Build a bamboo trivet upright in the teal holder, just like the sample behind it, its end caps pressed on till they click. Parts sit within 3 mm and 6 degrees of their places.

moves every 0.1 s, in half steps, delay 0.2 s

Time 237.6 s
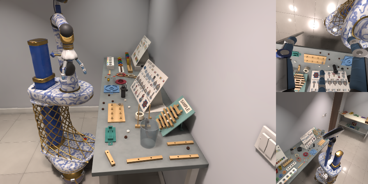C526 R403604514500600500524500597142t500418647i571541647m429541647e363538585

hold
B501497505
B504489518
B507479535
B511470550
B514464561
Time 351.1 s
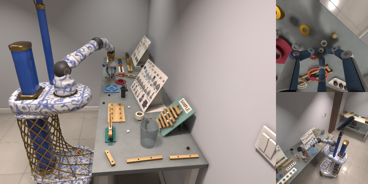C526 R443669672500600499478500598027t500478647i518511646m482511646e427576598

R500512500
Ri500501500
Rt500504500i496498500m505498500
hold
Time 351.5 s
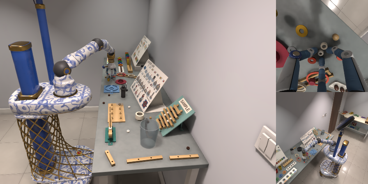C526 R443671672500600500478500598028t500477646i519511646m481511647e427577598

Rt500504500
Rt500504500i496498500m504498500
Rt500504500i496498500m504498500
Rt500504500m504498500
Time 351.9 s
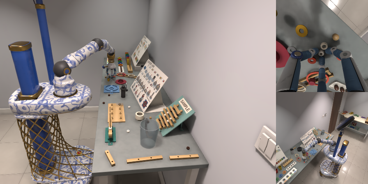C526 R443672672500600500478500598021t500481646i516509646m485509646e427577598

Rt500504500i496498500m504498500
Rt500502499i498499499m502498499
Rt500504497i494496496m506496496
Rt500507496i490494494m510494494
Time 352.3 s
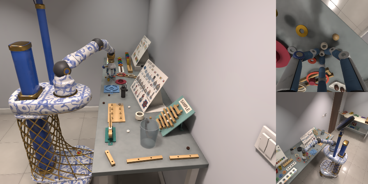C526 R443671672500600500478500598014t500484647i514508647m487508647e427577598

Rt500508496
Ri491496495
Rt500507497
hold
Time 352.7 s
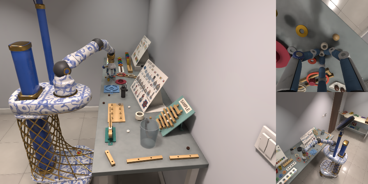C526 R443672672500600500478500598013t500485646i513506645m488507646e427577598

hold
R500486498
R500464494
R504440474
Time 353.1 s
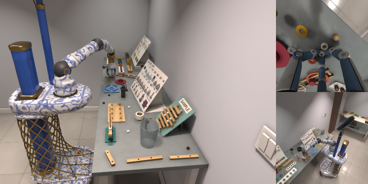C526 R443672672500600500478500598012t500485646i513507645m488507646e427577598

R508430446
R512434414
R516444390
R516456378e510414404
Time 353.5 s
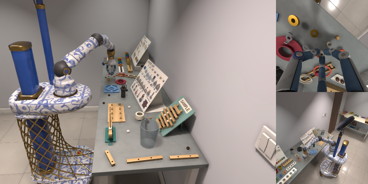C526 R444658662500600500478500598012t500485646i511507645m489508646e428562588

R518464374498502500500i494494497m507493496e504422404
R518470372498504500500e494430406
R517474370498506502500e484436408
R517476370498506502500
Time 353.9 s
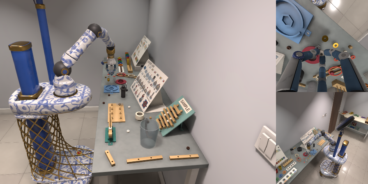C526 R447651639501600501479499598012t500484646i511508645m490507645e429548573

R517476370498506502500
R515476370498506502500t500509496i494493496m505494496
R515476368498508502500
R517478370498508500500
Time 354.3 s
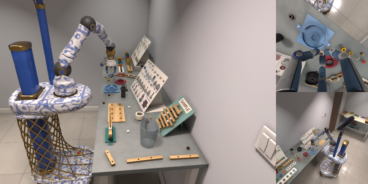C526 R450645612500600501483499599012t500484646i511508645m490507645e423535554

R517478370498510500500
R517476370496510502500
R517476370498512502500
R518476372498516502500i494492496m504493497
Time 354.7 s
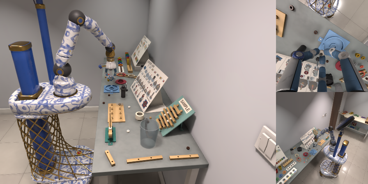C526 R454641585501600501490499599012t500484646i512507645m491507645e411527540

R516476374498520500500
R516478384498528500500
R514482394498536500500
R516484394498534502500
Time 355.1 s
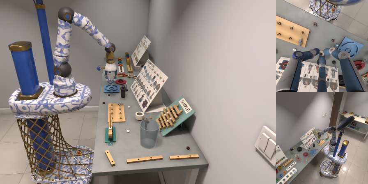C526 R457635556500600501506499600012t500484646i512506645m490506645e396522534

R518482390498528502500
R518482382498522500500
R518482374498518500500
R520482372498514500500m503493497
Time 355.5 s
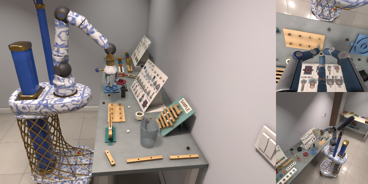C526 R460632536500600501525499597012t500484646i512506645m490506645e394522533

R519482370498510500500
R519482370498508500500i494494497
R518482372498506500500
R519482370498506500500
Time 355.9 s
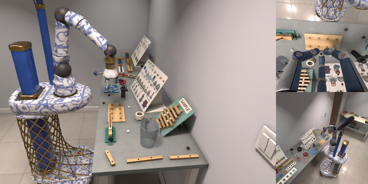C526 R464628505500600501535499594012t500484646i512506645m489506645e397523526

R519482370
R520482376e530520444
R518484384
R514488410
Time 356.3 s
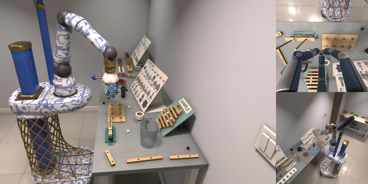C526 R467625482499600501537499593012t500484646i512506646m489505645e402525518

R510492442
R504494472
hold
R500500500
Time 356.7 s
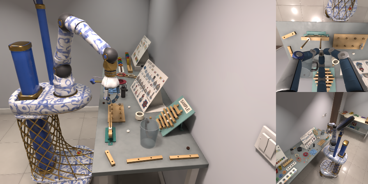C526 R470622465500600500537500593012t500484646i512506646m489505645e407529509

hold
hold
R500500500
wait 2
R496514500t500510495i495494496m504495498
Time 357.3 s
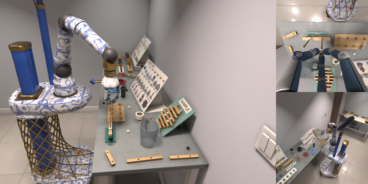C526 R469622465500600500537500593012t500484646i512506646m489505645e407529508

R494528502
R498526502
R502516500
R502510500t500509496i494498498m508493495
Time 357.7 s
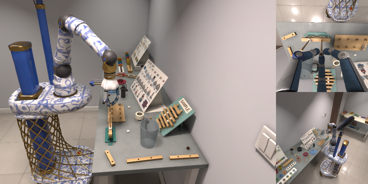C526 R469626465500600500537500593012t500485646i513504645m487506647e407529508

R500508500t500508496i494499498m510492494
hold
hold
Rt500507497i493500498
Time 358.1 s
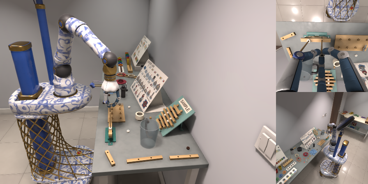C526 R469628465500600500537500593012t500487645i512503645m486507647e408530507

hold
hold
R500504500
R500506500
